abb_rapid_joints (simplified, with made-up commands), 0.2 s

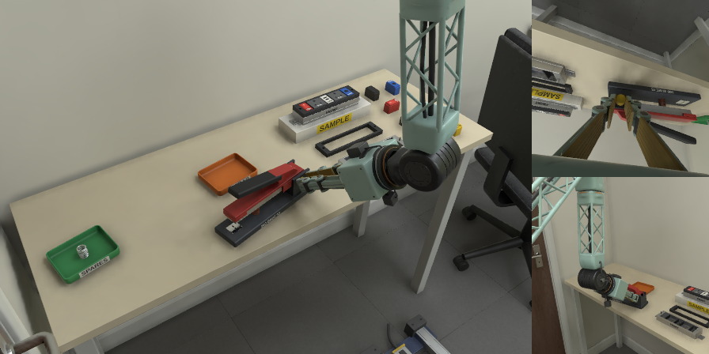R joints -31 58 134 15 -63 4, 739 331 73, 76 19 -62, -24 97 0, 23. Torso joints 218. Base. Camera 68 878 842, 64 -40 -66, -53 -84 0
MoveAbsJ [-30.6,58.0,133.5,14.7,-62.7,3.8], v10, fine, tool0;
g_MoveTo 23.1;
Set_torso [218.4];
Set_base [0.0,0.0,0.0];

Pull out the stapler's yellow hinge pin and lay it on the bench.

g_MoveTo 0.4;
Set_base [-0.1,0.0,0.0];
